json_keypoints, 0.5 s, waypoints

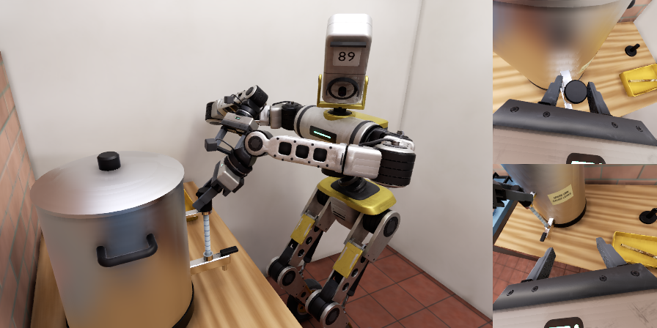R 411 -125 305, 72 18 -67, 25 -97 0, 79. L 597 65 275, 58 -40 -71, -58 -82 0, 46. Base. Camera 933 767 702, -51 -76 -40, -83 56 0
{"right": {"points": [325.4, -146.9, 385.5, 398.9, -77.1, 304.6, 423.8, -172.5, 305.0]}, "left": {"points": [528.2, 113.7, 360.0, 578.5, 38.5, 274.6, 616.3, 92.1, 274.9]}, "base": [0.0, 0.0, 0.000]}

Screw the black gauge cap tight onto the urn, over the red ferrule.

{"right": {"points": [325.3, -147.1, 385.6, 398.8, -77.3, 304.6, 423.7, -172.7, 305.0]}, "left": {"points": [520.3, 49.1, 360.4, 610.9, 45.4, 275.2, 589.8, 107.5, 275.4]}, "base": [0.1, 0.0, 0.000]}
